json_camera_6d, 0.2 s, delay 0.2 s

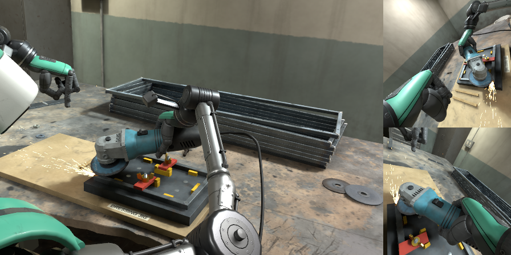R -80 57 915, -29 87 40, -28 -48 83, 25, tips 22 29 122, 19 75 124, 4 62 123, -12 64 120, -27 68 109. L -326 -65 950, 16 90 41, -93 27 -23, 0, tips 21 -44 80, 18 -45 124, 6 -44 74, -10 -40 66, -23 -38 60. Base. Camera 500, 7 -93 -35
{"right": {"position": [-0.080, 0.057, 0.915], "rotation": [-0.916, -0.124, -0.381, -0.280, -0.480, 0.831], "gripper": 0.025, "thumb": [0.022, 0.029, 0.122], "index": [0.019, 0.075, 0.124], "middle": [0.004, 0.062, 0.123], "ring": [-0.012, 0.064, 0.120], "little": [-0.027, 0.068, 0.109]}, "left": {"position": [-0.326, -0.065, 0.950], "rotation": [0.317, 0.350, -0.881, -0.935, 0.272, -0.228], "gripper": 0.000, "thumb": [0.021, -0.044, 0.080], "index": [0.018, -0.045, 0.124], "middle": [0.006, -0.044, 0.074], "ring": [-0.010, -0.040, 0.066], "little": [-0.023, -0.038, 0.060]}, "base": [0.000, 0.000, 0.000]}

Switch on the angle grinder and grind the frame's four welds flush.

{"right": {"position": [-0.084, 0.055, 0.910], "rotation": [-0.917, -0.118, -0.382, -0.282, -0.487, 0.827], "gripper": 0.011, "thumb": [0.022, 0.063, 0.106], "index": [0.019, 0.050, 0.118], "middle": [0.005, 0.057, 0.121], "ring": [-0.012, 0.064, 0.120], "little": [-0.026, 0.068, 0.109]}, "left": {"position": [-0.327, -0.065, 0.949], "rotation": [0.317, 0.351, -0.881, -0.935, 0.273, -0.227], "gripper": 0.000, "thumb": [0.021, -0.044, 0.080], "index": [0.017, -0.047, 0.124], "middle": [0.006, -0.044, 0.074], "ring": [-0.010, -0.040, 0.067], "little": [-0.023, -0.038, 0.060]}, "base": [0.000, 0.000, 0.000]}
